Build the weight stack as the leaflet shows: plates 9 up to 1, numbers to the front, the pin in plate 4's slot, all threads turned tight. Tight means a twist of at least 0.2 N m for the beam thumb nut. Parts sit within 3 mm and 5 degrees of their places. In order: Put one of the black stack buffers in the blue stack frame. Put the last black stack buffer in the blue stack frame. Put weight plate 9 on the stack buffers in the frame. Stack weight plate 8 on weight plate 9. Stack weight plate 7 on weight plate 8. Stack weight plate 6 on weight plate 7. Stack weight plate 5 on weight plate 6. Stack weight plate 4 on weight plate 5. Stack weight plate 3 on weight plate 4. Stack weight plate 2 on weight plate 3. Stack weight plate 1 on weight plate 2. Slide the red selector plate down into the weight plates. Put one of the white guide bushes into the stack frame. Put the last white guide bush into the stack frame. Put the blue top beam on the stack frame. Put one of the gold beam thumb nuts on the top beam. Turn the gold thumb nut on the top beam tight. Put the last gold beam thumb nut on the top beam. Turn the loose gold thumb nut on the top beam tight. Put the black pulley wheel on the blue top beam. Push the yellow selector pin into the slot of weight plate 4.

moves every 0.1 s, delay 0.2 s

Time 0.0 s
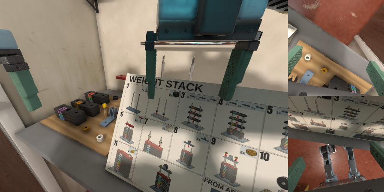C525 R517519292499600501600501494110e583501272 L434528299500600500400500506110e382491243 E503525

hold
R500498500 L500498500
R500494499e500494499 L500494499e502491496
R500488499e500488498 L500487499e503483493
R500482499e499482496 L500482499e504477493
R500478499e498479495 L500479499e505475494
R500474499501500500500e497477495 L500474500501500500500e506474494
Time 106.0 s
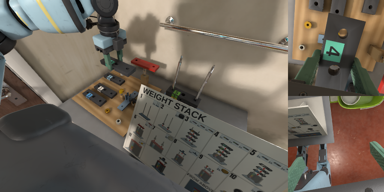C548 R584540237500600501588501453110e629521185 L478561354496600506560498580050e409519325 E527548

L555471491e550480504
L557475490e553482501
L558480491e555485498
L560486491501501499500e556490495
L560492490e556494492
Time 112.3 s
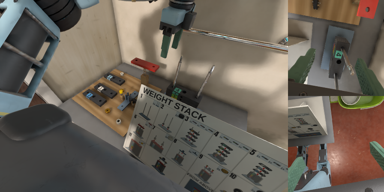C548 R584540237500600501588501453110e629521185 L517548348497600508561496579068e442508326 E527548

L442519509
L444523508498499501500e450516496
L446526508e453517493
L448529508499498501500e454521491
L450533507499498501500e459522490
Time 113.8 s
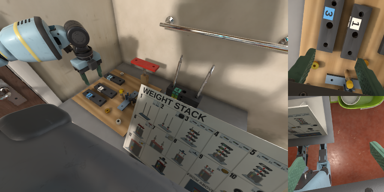C548 R584540237500600501588501453110e629521185 L432595361494600504557500582068e377540308 E527548

L486530502500500500500
L495516501
L499505501
hold
L500500500
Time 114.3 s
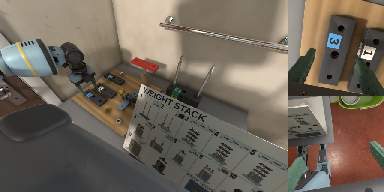C548 R584540237500600501588501453110e629521185 L422611363494600504558500582068e374543305 E527548

hold
hold
hold
L501500500
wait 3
L500516500
L500531500e504501505
L499536500e506501507
L500530501
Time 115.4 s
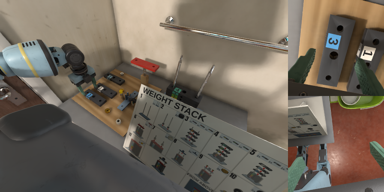C548 R584540237500600501588501453110e629521185 L422616363494600504557500582068e375544307 E527548

L500519500
hold
hold
L500500499
L500500500500500500460
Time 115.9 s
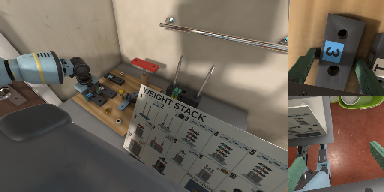C548 R584540237500600501588501453110e629521185 L423626363494600504558500582068e377545308 E527548

L500500500500500500460
L500500500500500500460
L500500500500500500460
L500498500500500500490
L500486500500500500490
L501470500500500500490
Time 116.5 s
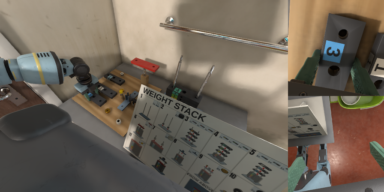C548 R584540237500600501588501453110e629521185 L422626363494600504557500582050e377545308 E527548

L509456500
L517449497
L529447496
L538448495
L544450494501501499500e518482518
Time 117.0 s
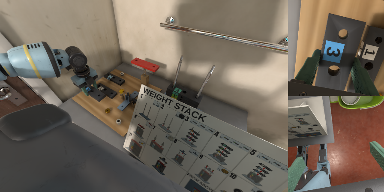C548 R584540237500600501588501453110e629521185 L427609362494600504557500582050e377542308 E527548

L546452494e522480520
L547454493501501499500e527479520
L548456492e531478521
L549455493501501499500e534476520
L548456493e535474517
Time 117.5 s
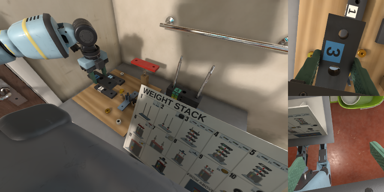C548 R584540237500600501588501453110e629521185 L453582358495600505559499581050e389531318 E527548

L548457492501501499500e537474515
L548458492e540475513
L550458492501501499500e543475511
L551462492e546475508
L553465492501501499500e549477506
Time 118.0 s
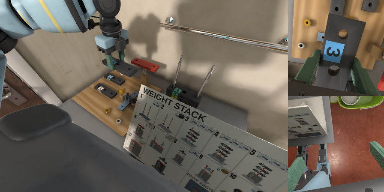C548 R584540237500600501588501453110e629521185 L477563354496600506560498580050e411518325 E527548

L555471491e553481504
L558476491e555482500
L560482491e557486497
L561487490e558491494
L562493490e559495490
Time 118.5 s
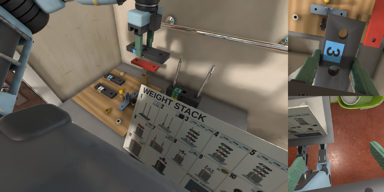C548 R584540237500600501588501453110e629521185 L510547349496600507561497580050e440508326 E527548

L561499490501500500500e561500487
L558502491e559505484
L546507493e546507485
L530512496e530508490
L513507499e512506496
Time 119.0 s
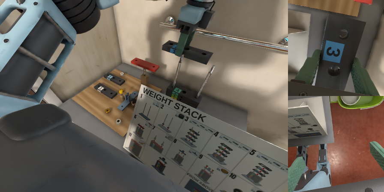C548 R584540237500600501588501453110e629521185 L541548343496600507561497579050e471509319 E527548

Le501501499
L499497501
hold
hold
L499497499500500499500
